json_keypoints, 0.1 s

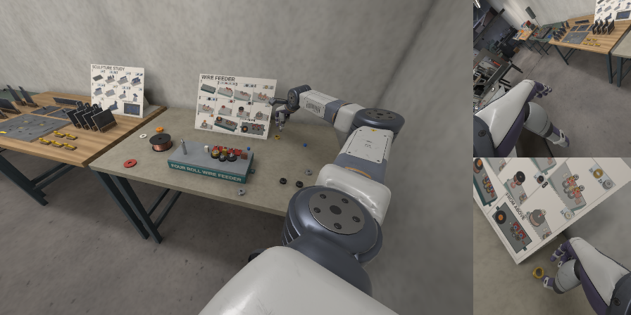R 372 -828 71, 0 0 -100, 69 -72 0, 21, tips 15 22 124, 15 72 125, 6 43 74, -10 40 66, -21 40 59. L 515 366 574, 0 0 -100, -100 0 0, 96, tips 15 12 123, 21 -106 124, 4 -106 125, -13 -107 122, -28 -104 102. Base. Head -55 40. Camera 100 -70 506, 45 -63 -64, -81 -58 0
{"right": {"points": [372.2, -828.1, 190.8, 357.8, -812.8, 70.9, 386.2, -842.4, 70.7], "thumb": [14.9, 21.7, 124.3], "index": [14.9, 72.3, 125.5], "middle": [6.4, 43.1, 74.1], "ring": [-10.1, 40.1, 65.9], "little": [-21.3, 39.6, 59.1]}, "left": {"points": [514.9, 366.0, 694.3, 456.9, 366.0, 574.3, 572.9, 366.1, 574.3], "thumb": [15.0, 12.0, 123.1], "index": [21.1, -105.7, 124.2], "middle": [4.0, -106.2, 125.3], "ring": [-12.5, -106.9, 121.5], "little": [-28.1, -104.4, 102.2]}, "base": [0.0, 0.0, 0.000], "head": [-0.951, 0.691]}

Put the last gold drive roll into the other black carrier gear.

{"right": {"points": [372.0, -828.3, 178.8, 357.9, -812.8, 58.9, 386.1, -842.3, 58.7], "thumb": [14.8, 21.8, 124.3], "index": [14.8, 71.9, 125.5], "middle": [6.4, 43.3, 74.4], "ring": [-10.1, 40.1, 66.0], "little": [-20.9, 39.6, 59.1]}, "left": {"points": [514.8, 366.5, 694.2, 456.7, 366.4, 574.2, 572.7, 366.5, 574.2]}, "base": [0.0, 0.1, 0.000], "head": [-0.950, 0.690]}
